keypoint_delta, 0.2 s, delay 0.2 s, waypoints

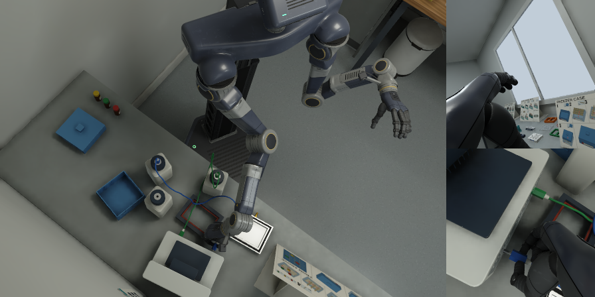R 128 1613 171, 17 88 -44, -87 35 36, 3, tips 18 34 106, 18 58 107, 7 45 63, -10 43 55, -22 42 51. L 682 1231 528, -14 55 -83, -17 81 56, 96, tips 15 20 118, 21 -114 119, 4 -115 120, -13 -116 117, -28 -112 97. Base. Camera 1652, 9 94 34, 100 -10 0

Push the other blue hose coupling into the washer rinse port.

R499499499503499499495502502t500497501i500503500m500500500r499499500l500500500 L500500500500500500500500501t500500500i500500500m500501501r500500500l500500500 B500500500
